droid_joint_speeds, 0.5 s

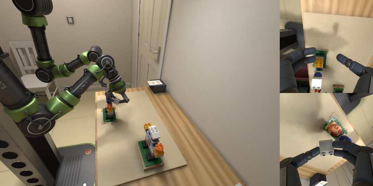R joints -32 2 120 -26 -102 -119, 431 -29 157, -6 20 -98, -79 59 17, 25, tips 0 -20 127, 12 22 130, -12 21 130. L joints -14 -15 134 -11 -81 -166, 402 160 154, 0 0 -100, 100 4 0, 47, tips 0 32 129, 12 -31 131, -12 -32 131. Torso joints 630. Base. Camera 409 -617 601, 21 81 -55, 97 -22 5

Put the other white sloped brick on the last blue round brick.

[-0.17, -0.16, 0.13, 0.31, 0.37, -0.59, 0.92, 0.000, 0.000, 0.002, 0.000, 0.000, 0.000, 0.000, 0.000, -0.002, 0.00, 0.00, 0.00, 0.00, 0.00, 0.00, 0.62, 0.000, 0.000, 0.000, 0.000, 0.000, 0.000, 0.000, 0.000, 0.000, 0.000, 0.000, 0.000, 0.000]
